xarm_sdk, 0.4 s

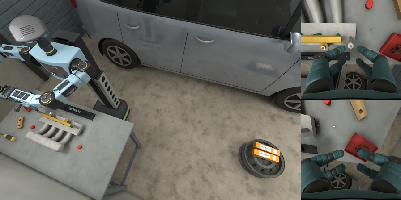R 357 -361 1002, 0 0 -100, 16 -99 0, 25, tips 19 -21 109, 19 21 110, -19 21 109, -19 -21 109. L 359 -171 981, 0 0 -100, -1 -100 0, 26, tips 19 21 131, 19 -21 131, -19 -21 131, -19 21 131. Base. Camera 501 870 1950, -42 -21 -88, -33 94 -6
right.set_servo_cartesian([356.8, -360.6, 1002.0, 179.8, -0.1, 9.0])
right.set_gripper_position(192)
right.move_thumb(18.5, -20.7, 109.3)
right.move_index(18.6, 20.8, 109.5)
right.move_middle(-18.6, 20.8, 109.0)
right.move_ring(-18.6, -20.6, 109.0)
left.set_servo_cartesian([359.3, -171.4, 981.2, -180.0, -0.2, -0.8])
left.set_gripper_position(194)
left.move_thumb(18.7, 20.9, 131.1)
left.move_index(18.6, -20.8, 130.7)
left.move_middle(-18.6, -21.4, 130.9)
left.move_ring(-18.6, 20.8, 130.9)
base.move(0.0, 0.0, 0.0)

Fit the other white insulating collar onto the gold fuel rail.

right.set_servo_cartesian([356.4, -360.5, 1002.0, 179.9, -0.1, 9.0])
right.move_thumb(18.5, -20.6, 109.3)
right.move_index(18.6, 20.8, 109.6)
right.move_middle(-18.6, 20.4, 109.2)
right.move_ring(-18.6, -20.3, 109.4)
left.set_servo_cartesian([358.9, -171.1, 963.9, -180.1, -0.2, -0.8])
left.set_gripper_position(108)
left.move_thumb(18.7, 13.7, 131.1)
left.move_index(18.6, -15.4, 130.8)
left.move_middle(-18.6, -14.9, 131.0)
left.move_ring(-18.6, 14.3, 130.9)
